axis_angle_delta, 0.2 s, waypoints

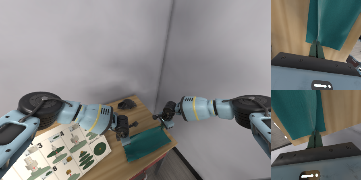R 486 -246 843, 5 5 -100, 96 26 6, 2. L 410 26 842, 6 -3 -100, -96 -26 -5, 2. Base. Head -6 34. Camera 112 -9 1452, 82 -8 -57, -10 -100 0

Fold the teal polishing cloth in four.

right position: 0.1 0.0 -0.2; rotation: 0.06 1.00 -0.03 0.6; gripper: 0.0
left position: 0.1 0.0 -0.2; rotation: -0.56 0.83 0.05 0.4; gripper: 0.0
base: 0.0 0.0 0.0
